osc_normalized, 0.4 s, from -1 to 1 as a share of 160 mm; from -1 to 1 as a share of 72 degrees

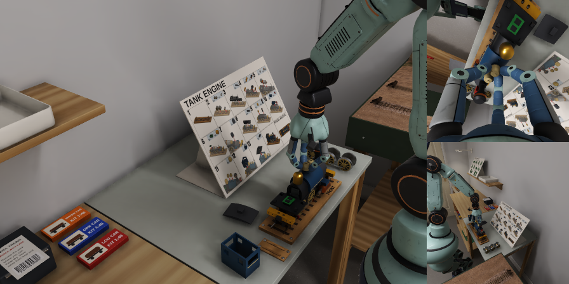R 215 -184 144, 3 -5 -100, 93 -38 4, 14, tips 0 -21 147, 9 7 146, -10 7 147. Base. Camera 191 708 744, 24 -82 -52, -96 -26 -3

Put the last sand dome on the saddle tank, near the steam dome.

[0.001, -0.004, -0.042, 0.000, 0.000, 0.000, 1.00, 0.000, 0.000, 0.000, 0.000, 0.000, 0.000, 0.000, 0.000, 0.000, 0.000, 0.000, 0.000]
